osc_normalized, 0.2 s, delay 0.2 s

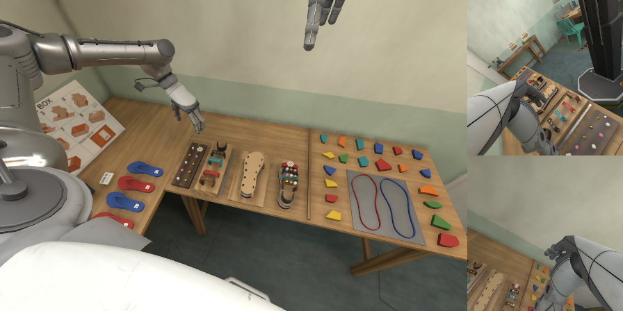R 545 70 623, 0 0 -100, 100 0 0, 104, tips 9 -10 133, 25 112 135, 7 113 135, -11 113 131. L 563 419 243, 1 1 -100, 13 99 1, 87, tips 10 1 134, 26 -102 136, 7 -103 136, -11 -44 71. Base. Head 24 52. Camera 124 35 761, 56 25 -79, 41 -91 0

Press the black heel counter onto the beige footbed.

[0.000, 0.000, 0.000, 0.000, 0.000, 0.000, -1.00, 0.000, 0.000, 0.000, 0.000, 0.000, 0.000, 0.000, 0.000, 0.000, 0.000, 0.000, 0.000, 0.187, -0.150, -0.210, -0.010, 0.003, 0.166, -0.69, 0.000, 0.000, 0.000, 0.000, 0.000, 0.000, 0.000, 0.000, 0.000, 0.000, 0.000, 0.000, 0.000, 0.000, 0.000, 0.000, 0.000]
